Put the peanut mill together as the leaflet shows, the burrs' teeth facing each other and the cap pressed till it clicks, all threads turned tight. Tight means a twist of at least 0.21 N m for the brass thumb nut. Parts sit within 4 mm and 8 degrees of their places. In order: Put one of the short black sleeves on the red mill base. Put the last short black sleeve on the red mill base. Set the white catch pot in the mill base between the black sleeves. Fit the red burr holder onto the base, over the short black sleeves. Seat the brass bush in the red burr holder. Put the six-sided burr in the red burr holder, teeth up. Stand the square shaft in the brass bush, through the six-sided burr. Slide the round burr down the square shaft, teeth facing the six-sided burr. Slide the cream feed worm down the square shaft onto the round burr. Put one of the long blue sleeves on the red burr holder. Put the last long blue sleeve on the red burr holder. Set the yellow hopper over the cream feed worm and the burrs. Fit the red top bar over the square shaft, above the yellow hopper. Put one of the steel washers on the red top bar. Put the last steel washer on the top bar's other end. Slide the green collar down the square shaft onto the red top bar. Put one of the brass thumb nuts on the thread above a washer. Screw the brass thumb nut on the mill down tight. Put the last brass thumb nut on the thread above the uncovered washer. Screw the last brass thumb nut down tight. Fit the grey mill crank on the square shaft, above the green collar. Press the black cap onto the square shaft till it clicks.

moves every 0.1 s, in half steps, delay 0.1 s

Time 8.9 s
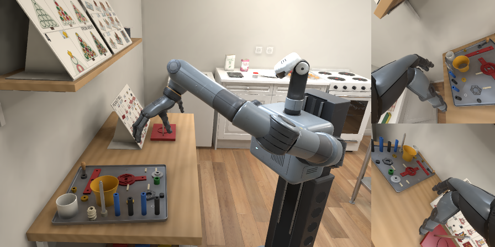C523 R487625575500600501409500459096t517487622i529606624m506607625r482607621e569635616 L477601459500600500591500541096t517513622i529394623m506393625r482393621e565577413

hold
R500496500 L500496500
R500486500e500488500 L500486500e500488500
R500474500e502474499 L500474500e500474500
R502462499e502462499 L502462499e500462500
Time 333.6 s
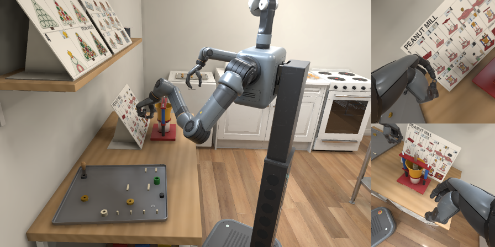C523 R520617678522594473402522497040t517518624i526575625m506575624r485575621e622578687 L452638587498600500597502477003t517469608i525444610m506455565r487458558e517617501

L530454606502524499500
L529456604502524499500
L530456606500524500500
L530454606500522500500e470470577
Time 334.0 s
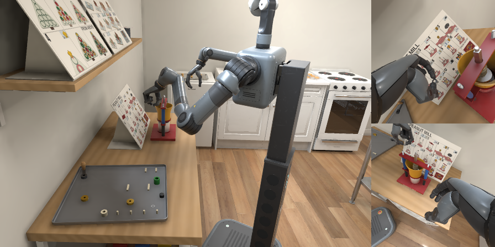C523 R521617678522594473402522497040t517518624i526575625m506575624r485575621e622578687 L460627614499600500590501457003t517469608i525444610m506455565r487458558e508613522

L530452606502522499500
L529454604502524499500
L530456606501524502500
L531462608501524502500
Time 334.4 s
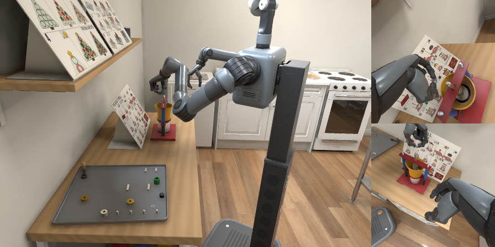C523 R520617678522594473402522497040t517518624i526575625m506575624r485575621e622578687 L466618635499600500582501443003t517469608i525444610m506455565r487458558e504607536

L529478600503522501500
L520522567503516501500e497476533
L510564531e493494497
L499568506e499510484
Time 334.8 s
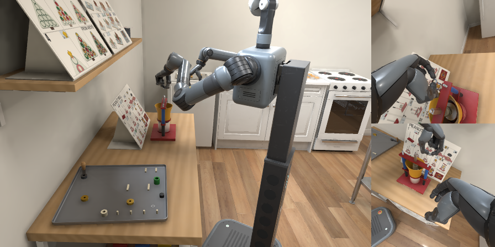C523 R521617679522594473402522497040t517518624i526575625m506575624r485575621e623577687 L471621654498600500574501432003t517469608i525444610m506455565r487458558e502599550

L498552497t503495497
L500528496502500499500
hold
L500500500
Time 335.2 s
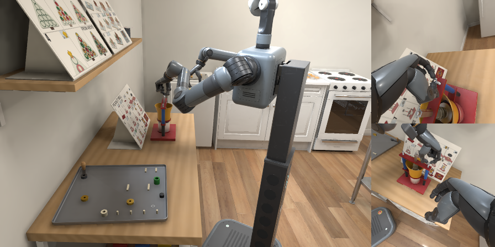C523 R520617678522594473402522497040t517518624i526575625m506575624r485575621e622578687 L471628653499600501574502432003t518469608i525444610m506455565r487458558e503601548

hold
hold
hold
L499500498
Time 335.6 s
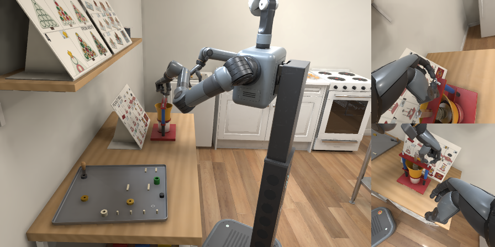C523 R521617678522594473402522497040t517518624i526575625m506575624r485575621e622578687 L471628653499600501574502432003t518469608i525443610m506455565r487458558e503601548

L499500498
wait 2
L500500500
L500504500
L501506502501502502500
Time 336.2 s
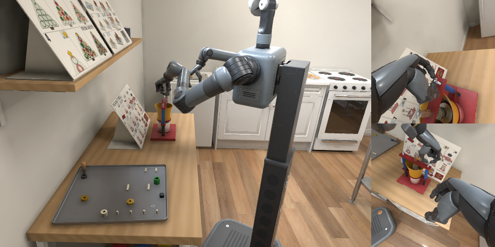C523 R521617678522594473402522497040t517518624i526575625m506575624r485575621e622578687 L471628653499600501574502433003t518469608i525443610m506455565r487458558e503601548

L501508502
L501506502
L502508499
L500510500
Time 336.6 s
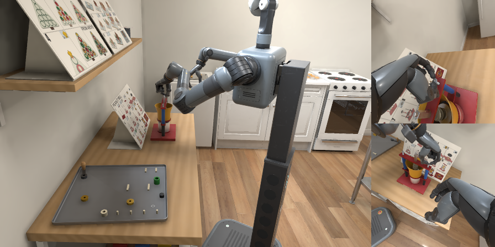C523 R521617678522594473402522497040t517518624i526575625m506575624r485575621e622578687 L471629653498600502573503432004t518469608i525444610m506455565r487458558e504602548

L500512500t500494498
L500512500
L500510500
L502510499
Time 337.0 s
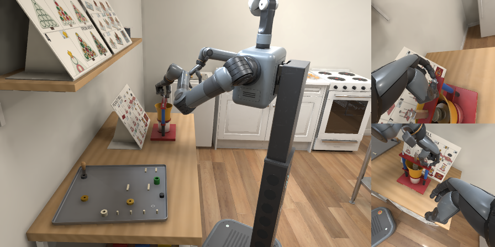C523 R521617678522594473402522497040t517518624i526575625m506575624r485575621e622578687 L471632653498600502573503432003t517469608i525444609m506455565r487458558e504603548

L500510500
L500506500
L500504500
L499504498
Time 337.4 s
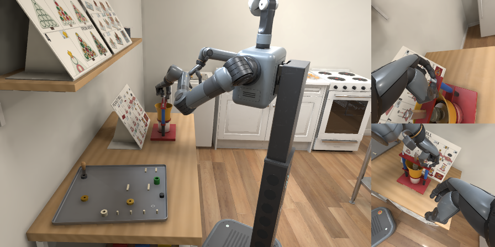C523 R521617678522594473402522497040t517518624i526575625m506575624r485575621e622578687 L471634653498600502573503432003t517469608i525444609m506455565r487458558e505603547

hold
hold
L500502500t501496498i500503498
Lt500499499i500501499
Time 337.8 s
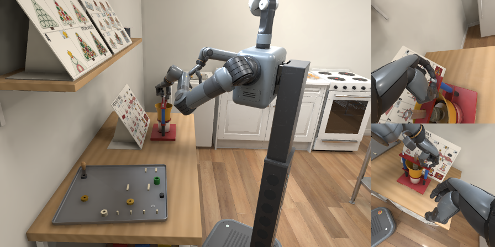C523 R521617678522594473402522497040t517518624i526575625m506575624r485575621e622578687 L471634653498600502573503432003t517469608i525444609m506455565r487458558e505603547

Lt500501500i500499500
L500502500t500502500i500499500
Lt500503500i500498500
Lt500504500i500497500
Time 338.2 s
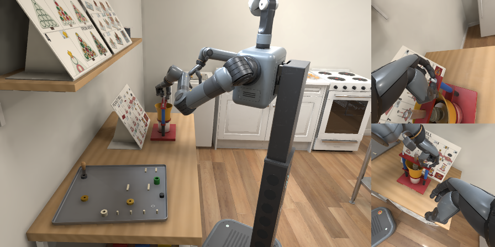C523 R521617678522594473402522497040t517518624i526575625m506575624r485575621e622578687 L471634653498600502573503432004t517470607i525443609m506455565r487458558e505603547

Lt500507502i501491500m500500502r500500501
Lt500507501i501490500m500501505r500501505
Li501491500m500500506r500502506
Li500498500m500500506r500501506
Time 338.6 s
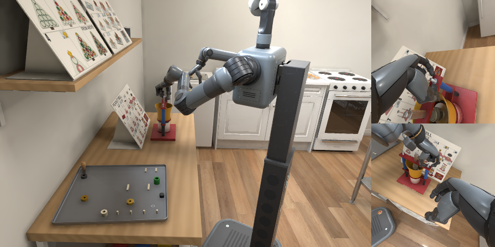C523 R521617678522594473402522497040t517518624i526575625m506575624r485575621e622578687 L471634653498600502573503432014t517476608i526434609m506456568r487459561e505603547

L500498500i500501500m500500505r500501504
L500486500r500500503
L500464500
L501426497t500497500i500501500
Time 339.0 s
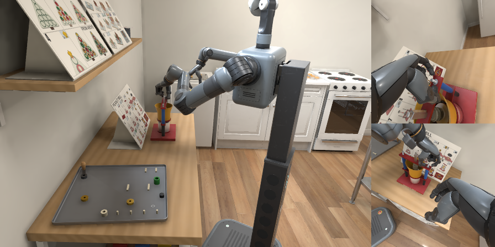C523 R520617678522594473402522497040t517518624i526575625m506575624r485575621e622578687 L471632653498600502573502432016t517478608i526434609m506456574r487460566e504603548

L501398490t500495500m500500501
L501406460498504501500
L502438423498510501500e476500442
L501486398499512498500
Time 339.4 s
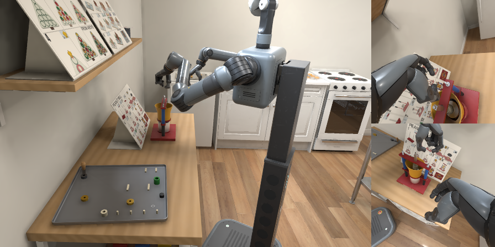C523 R521617679522594473402522497040t517518624i526575625m506575624r485575621e623578687 L471612645497600502571503429012t517473608i526434609m506456575r487460567e500600543

L500524385499512498500
L501542380499514498500
L502544381499514498500
L504544385499514498500
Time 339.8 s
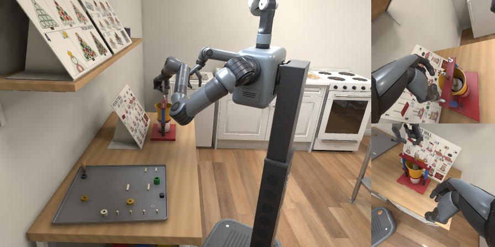C523 R520617678522594473402522497040t517518624i526575625m506575624r485575621e622578687 L471618623498600502564503424011t517473608i526434609m506456575r487460567e501606524

L504544385497514499500
L503546383497514499500
L501544384499514498500
L501544384499514498500
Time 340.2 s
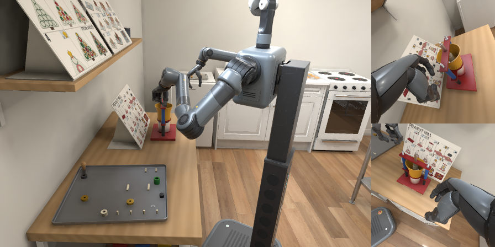C523 R521617678522594473402522497040t517518624i526575625m506575624r485575621e622578687 L472627597499600502556503417011t517473608i526434609m506456575r487460567e510610498

L503544383499514498500
L504544385499514498500
L503542386500514500500
L503542386498514501500
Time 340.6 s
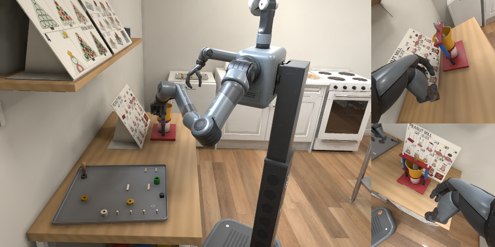C523 R521617678522594473402522497040t517518624i526575625m506575624r485575621e622578687 L472636572499600503547503412011t517473608i526434609m506456575r487460567e524605474

L503542386497514499500
L501542387499512498500
L501542387499512498500
L501544384499514498500
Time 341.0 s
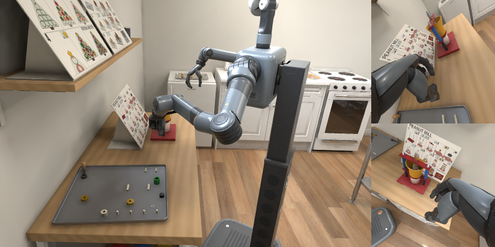C523 R521617678522594473402522497040t517518624i526575625m506575624r485575621e623578687 L473646546500600503538503407011t517473608i526434609m506456575r487460567e539593458

L501542384499514498500
L501542384497514499500
L503542386498514501500
L501542387499514498500
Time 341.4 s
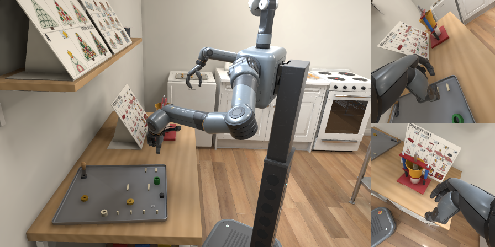C523 R521617678522594473402522497040t517518624i526575625m506575624r485575621e623578687 L473655521500600502528502404011t517473608i526434609m506456575r487460567e550585451

L501542387499514498500
L501542387497514499500
L503542386497514499500
L501542384499514498500
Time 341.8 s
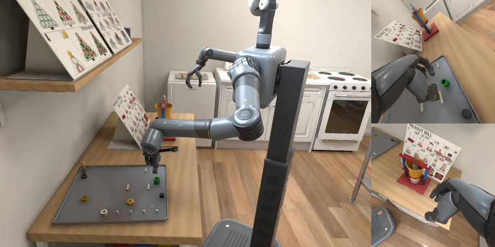C523 R521617678522594473402522497040t517518624i526575625m506575624r485575621e623578687 L474664495500600502518502402011t517473608i526434609m506456575r487460567e555586451

L501540387500514500500
L502538396500512500500
L502536407497510499500
L501532436497508499500
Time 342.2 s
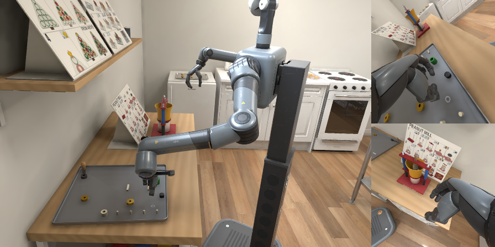C523 R521617678522594473402522497040t517518624i526575625m506575624r485575621e623577687 L474673471501600503508503400011t517473608i526434609m506456575r487460567e553590453

L500530462
L501518483497502499500
hold
hold
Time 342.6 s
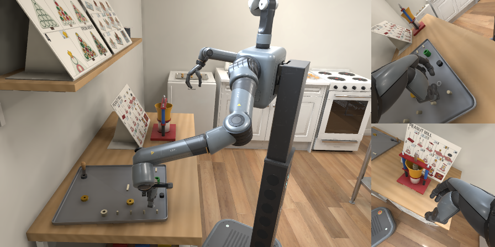C523 R520617678522594473402522497040t517518624i526575625m506575624r485575621e623578687 L474678464501600502505502400011t517473608i526434609m506456575r487460567e548593455

hold
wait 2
L500502500t500502500i500498500
L498508501
L498510501
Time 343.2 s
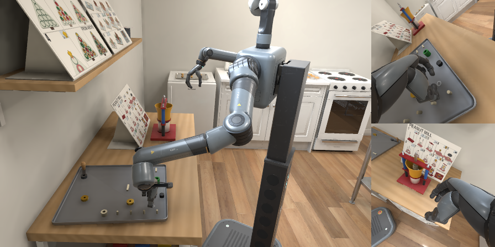C523 R521617678522594473402522497040t517518624i526575625m506575624r485575621e622577687 L474678464501600502505502400012t517473608i526434609m506456575r487460567e548592455

L498510501
L500512500
L501512502503500501500
L499510503
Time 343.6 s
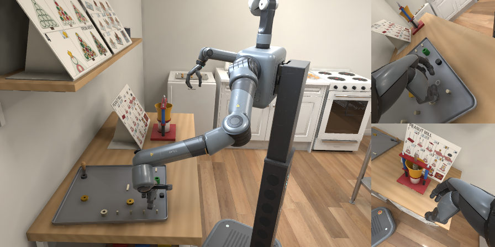C523 R521617678522594473402522497040t517518624i526575625m506575624r485575621e622578687 L474681464501600502505502400014t517475608i526433609m506456575r487460567e547595456

L498510501500502500500
L500512500
L500512500
L500508500
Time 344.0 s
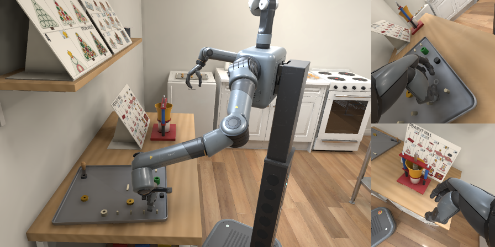C523 R521617678522594473402522497040t517518624i526575625m506575624r485575621e622578687 L474684464501600503504503400014t517475608i526433609m506456575r487460567e546596457

L500506500
L502504499
L502504499
hold
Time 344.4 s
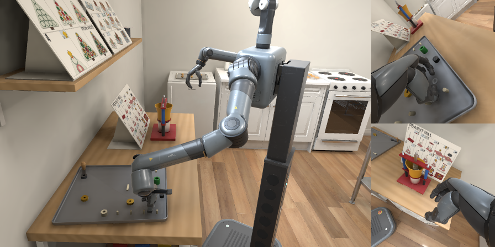C523 R521617678522594473402522497040t517518624i526575625m506575624r485575621e622577687 L474685464501600503504503400014t517475608i526433609m506456575r487460567e546596458

hold
Lt501497500i500503500
Lt500495500i499505500
L500502500
Lt500497500i500505500
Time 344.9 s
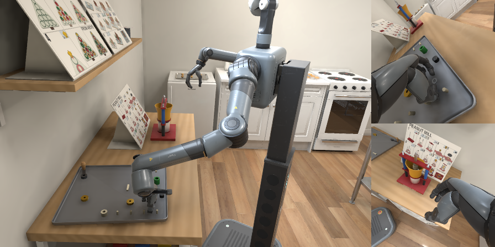C523 R521617678522594473402522497040t517518624i526575625m506575624r485575621e622578687 L474685464501600503504503400011t517473607i526435609m506456575r487460567e546596458

Li499505500
Lt500499500i499505500
L500502500t500498500i499505500
Lt500497500i499505500
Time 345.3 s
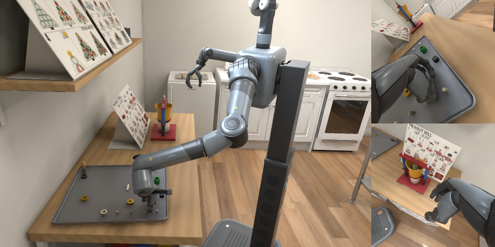C523 R521617678522594473402522497040t517518624i526575625m506575624r485575621e622578687 L474685464501600503504503400005t517470607i525441609m506456575r487460567e546596458

Lt500497500i499505500
Lt500501500i500501499
Lt501498499i500503498m500500498r500500499
Lt501497498i500503497m500500497r500500497
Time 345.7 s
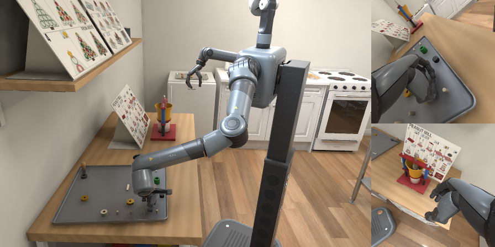C523 R521617678522594473402522497040t517518624i526575625m506575624r485575621e622577687 L474685465501600503504503400002t517469608i525444610m506456575r487460567e546596458

Lt501496499i500504498
Lm500500497r500500497
Lm500500497r500500497
Lm500500497
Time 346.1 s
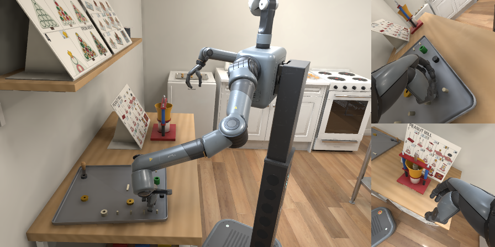C523 R521617678522594473402522497040t517518624i526575625m506575624r485575621e623578687 L474685464501600503504503400002t517469607i525444609m506456572r487460564e546597458

Lm500500497r500500497
L500500500
L500496500m500500497r500499498
L500494500
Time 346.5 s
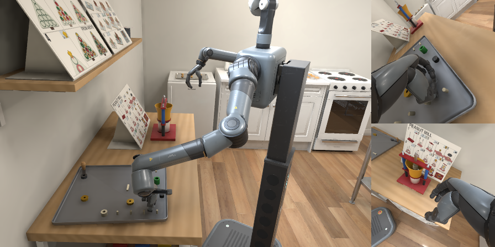C523 R521617678522594473402522497040t517518624i526575625m506575624r485575621e622578687 L474685464501600503504503400002t517469607i525444609m506456568r487460560e546596458

L500488500
L500482500m500500498r500499498
L500478500
L500480500500498500500
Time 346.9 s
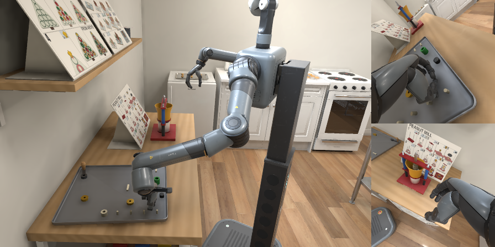C523 R520617678522594473402522497040t517518624i526575625m506575624r485575621e622578687 L474683464501600503504503400002t517469608i525444609m506456566r487458559e547595457

L500482500
L500484500
hold
hold
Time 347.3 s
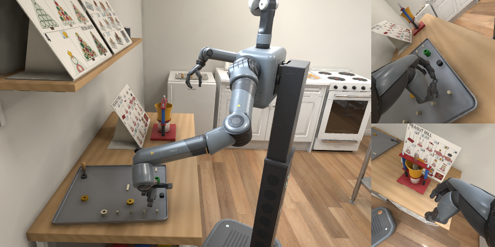C523 R521617678522594473402522497040t517518624i526575625m506575624r485575621e622577687 L474678464501600502505502400002t517469608i525444609m506456565r487458557e548593455

hold
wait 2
L501500502
hold
hold
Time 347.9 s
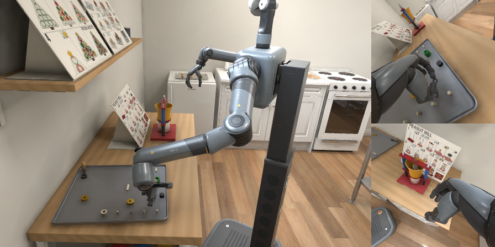C523 R521617678522594473402522497040t517518624i526575625m506575624r485575621e622577687 L474679465501600503505503400002t517469608i525444609m506456565r487458557e548593455

L501498502
L501486513500496500500
L500472531500492500500
L500464566500482500500
L499462597500472500500
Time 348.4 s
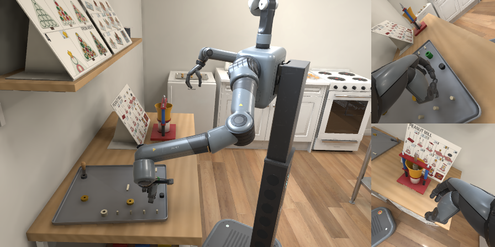C523 R520617678522594473402522497040t517518624i526575625m506575624r485575621e622577687 L474675468501600502508502400002t517469608i525444609m506456565r487458557e551592454

L500460610500470500500e537478487
L499458613501468502500
L499460613501468502500
L498460612501468502500
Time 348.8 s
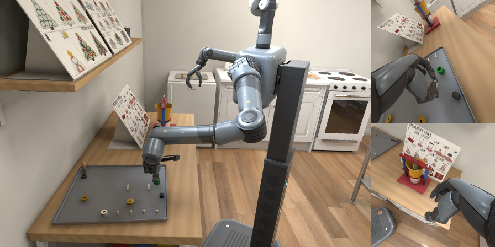C523 R521617678522594473402522497040t517518624i526575625m506575624r485575621e622578687 L474667491500600502530501405002t517469608i525444609m506456565r487458557e559587451

L498462612501468502500
L501462612502468499500
L499460613502468499500e492538517
L498460612501468502500e490562530
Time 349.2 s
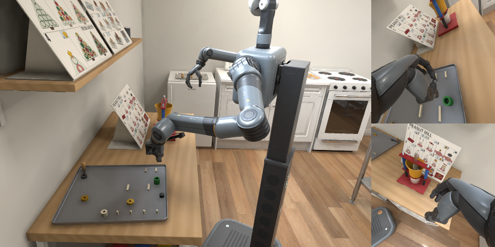C523 R521617678522594473402522497040t517518624i526575625m506575624r485575621e622578687 L474658515500600502552501415002t517469608i525444609m506456565r487458557e559586451

L498460612501468502500e483574541
L498460612501468502500e471580553
L497460610501468502500e459578563
L497460610500468500500e446574573
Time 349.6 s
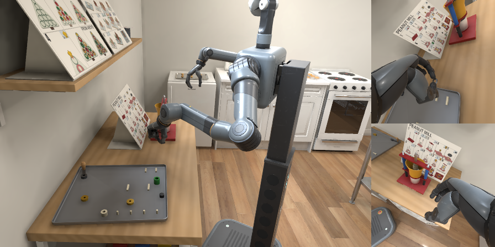C523 R521617678522594473402522497040t517518624i526575625m506575624r485575621e622578687 L473649540500600502571502430002t517469608i525444609m506456565r487458557e555602460

L497460610500468500500
L498460612501468502500
L497460610500468500500
L497460610500468500500
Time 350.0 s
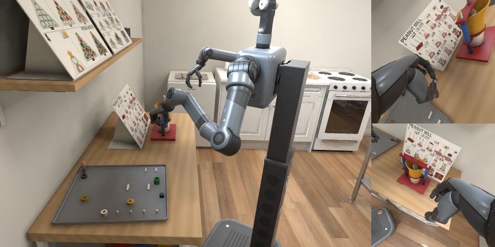C523 R521617678522594473402522497040t517518624i526575625m506575624r485575621e622577687 L473640565499600502586502449002t517469608i525444609m506456565r487458557e541617478

L497462610500470500500
L499460613500470500500
L498460612500468500500
L500460610500468500500
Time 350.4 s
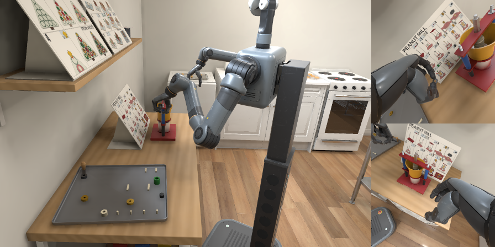C523 R520617678522594473402522497040t517518624i526575625m506575624r485575621e622577687 L472631589499600501596501471002t517469608i525444609m506456565r487458557e526623506

L501466600500472500500
L499474585500478500500
L499500552501486502500
L500524519
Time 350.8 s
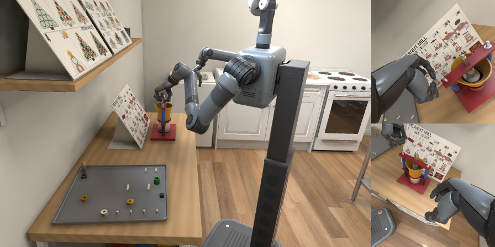C523 R521617679522594473402522497040t517518624i526575625m506575624r485575621e623577687 L472624613499600500600501494002t517469608i525444609m506456565r487458557e518619535

L500522500
L500508496
hold
hold
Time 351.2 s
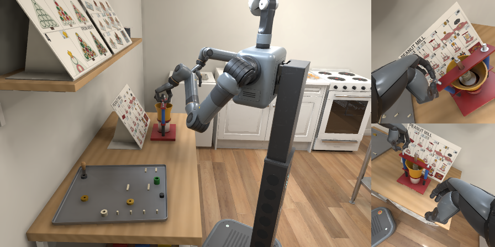C523 R521617678522594473402522497040t517518624i526575625m506575624r485575621e623577687 L472627614498600501600502495002t517469608i525444609m506456565r487458557e519620534

L500500504501500497500t501495498
L500500507
hold
hold
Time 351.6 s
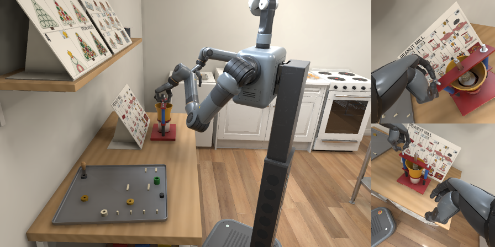C523 R521617678522594473402522497040t517518624i526575625m506575624r485575621e622577687 L472627615499600501600501495002t517469608i525444609m506456565r487458557e519620535

hold
L502502499
L501506497
L501508497
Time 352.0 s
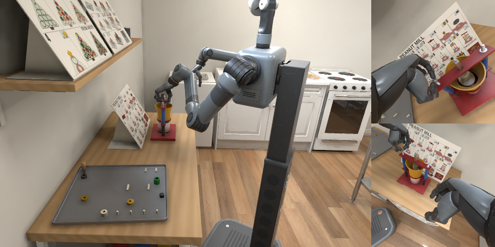C523 R521617678522594473402522497040t517518624i526575625m506575624r485575621e622577687 L472628615499600501600501495002t517469608i525444609m506456565r487458557e519620535

L502506499
L502506499
L500510500
L500512500
